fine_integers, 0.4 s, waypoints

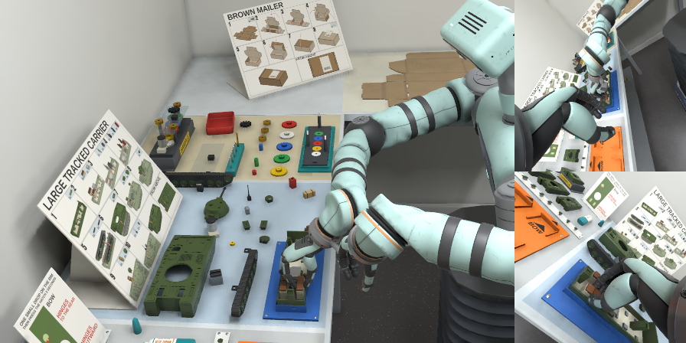R 514 189 50, 0 3 -100, 100 -3 0, 10, tips 12 27 104, 17 48 105, 4 50 105. L 393 349 204, 0 0 -100, -53 85 0, 26, tips 13 -20 104, 18 -59 105, 4 -58 105. Base. Camera 381 1170 919, 17 -84 -52, -99 -14 -9
51396,18873,4957,-22408,-21740,-281,969,1214,2674,10419,1720,4841,10542,395,4966,10524,39319,34920,20377,-8601,30204,-37,2601,1290,-1999,10412,1764,-5878,10538,351,-5841,10540,0,0,0

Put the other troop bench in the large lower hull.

51426,18877,4717,-22372,-21706,-223,1319,1211,2534,10436,1734,4952,10553,394,5215,10525,39346,34937,20378,-8601,30197,-39,2627,1270,-1998,10458,1775,-5920,10557,354,-5861,10547,5,2,0
